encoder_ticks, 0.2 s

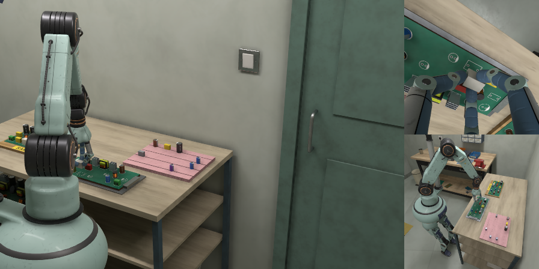R joints -33 27 119 -5 29 -53, 351 235 67, 0 1 -100, 0 100 1, 17, tips 0 -17 145, 15 8 146, -15 8 146. Torso joints 307. Base. Camera -924 -955 918, 81 43 -40, 47 -88 1
1676,2360,3400,1989,2376,1446,17,0,-17,145,15,8,146,-15,8,146,307,0,0,2048

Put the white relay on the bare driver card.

1679,2375,3402,1986,2359,1446,2,0,-10,142,5,4,141,-5,3,141,307,0,0,2048
